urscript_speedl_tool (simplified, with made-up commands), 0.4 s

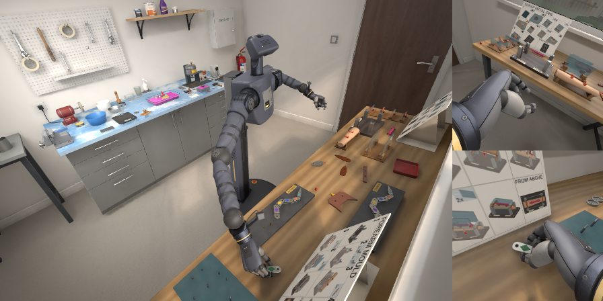R 86 807 406, 59 81 -4, -6 0 -100, 9, tips 14 30 124, 15 63 125, 7 44 71, -10 40 63, -21 39 56. L 649 723 1523, -2 61 -79, -100 -1 2, 15, tips 15 -26 124, 15 -68 126, 7 -43 74, -10 -40 66, -21 -39 60. Base. Camera 824, -5 56 82, 100 9 0

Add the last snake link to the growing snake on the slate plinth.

right: speedl(in_tool([0.064, -0.078, -0.064, 0.24, 0.15, -0.29]), a=5)
right: rq_move(255)
right: set_thumb([0.000, 0.000, 0.000])
right: set_index([0.000, -0.003, 0.000])
right: set_middle([0.000, 0.000, -0.008])
right: set_ring([0.000, 0.000, -0.006])
right: set_little([-0.001, 0.000, -0.005])
left: speedl(in_tool([0.000, 0.000, 0.000, 0.00, 0.00, 0.00]), a=5)
left: rq_move(215)
left: set_thumb([0.000, 0.000, 0.000])
left: set_index([0.000, 0.000, 0.000])
left: set_middle([0.000, 0.000, 0.000])
left: set_ring([0.000, 0.000, 0.000])
left: set_little([0.000, 0.000, 0.000])
set_base([0.000, 0.000, 0.000])
